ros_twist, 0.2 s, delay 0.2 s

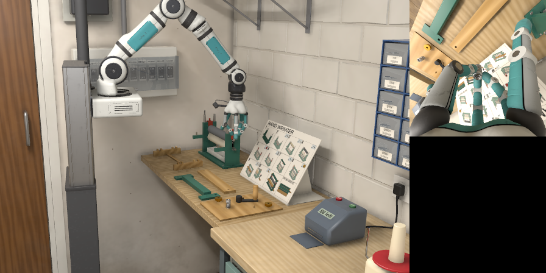R 585 -50 1084, -1 -1 -100, 100 2 -1, 14, tips 0 -15 146, 97 -32 142, 9 12 146, -9 12 146, -100 -32 140. Base. Camera -76 -2045 1598, 24 94 -25, 97 -25 1

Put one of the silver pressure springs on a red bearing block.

twist: {linear: {x: 0.005, y: 0.235, z: 0.049}, angular: {x: 0.01, y: -0.02, z: 0.36}}
gripper: {position: 0.000}
thumb: {thumb_x: 0.000, thumb_y: 0.000, thumb_z: 0.000}
index: {index_x: 0.000, index_y: 0.000, index_z: 0.000}
middle: {middle_x: 0.000, middle_y: 0.000, middle_z: 0.000}
ring: {ring_x: 0.000, ring_y: 0.000, ring_z: 0.000}
little: {little_x: 0.000, little_y: 0.000, little_z: 0.000}
cmd_vel: {linear: {x: 0.000, y: 0.000}, angular: {z: 0.00}}
